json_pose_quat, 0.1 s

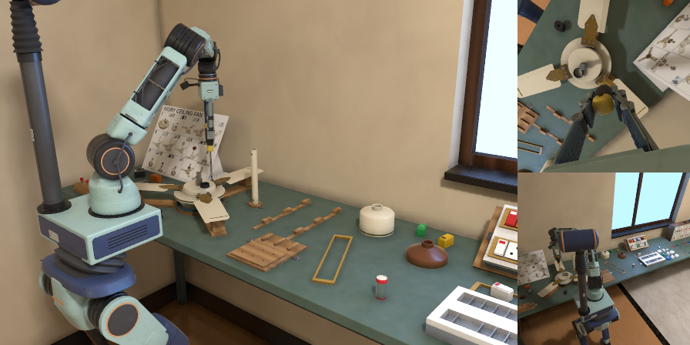R 532 170 258, -3 0 -100, 55 84 -1, 31. Base. Camera -651 -1167 689, 69 65 -31, 67 -74 -3
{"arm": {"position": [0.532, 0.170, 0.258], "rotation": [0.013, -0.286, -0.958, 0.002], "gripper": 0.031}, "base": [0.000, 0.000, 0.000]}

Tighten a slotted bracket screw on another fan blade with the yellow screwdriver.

{"arm": {"position": [0.531, 0.170, 0.258], "rotation": [0.013, -0.509, -0.861, -0.001], "gripper": 0.022}}
